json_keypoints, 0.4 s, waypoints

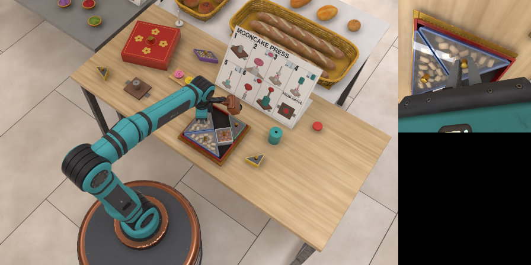R 461 -201 58, 0 0 -100, 97 22 0, 14. Base. Camera -411 -443 1536, 47 14 -87, 25 -97 -2
{"arm": {"points": [460.8, -200.9, 178.1, 444.2, -204.6, 58.1, 477.2, -197.0, 58.1]}, "base": [0.0, 0.0, 0.000]}

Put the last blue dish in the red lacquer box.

{"arm": {"points": [460.7, -200.6, 178.0, 434.2, -206.5, 58.1, 486.6, -194.5, 58.0]}, "base": [-0.1, -0.1, 0.000]}
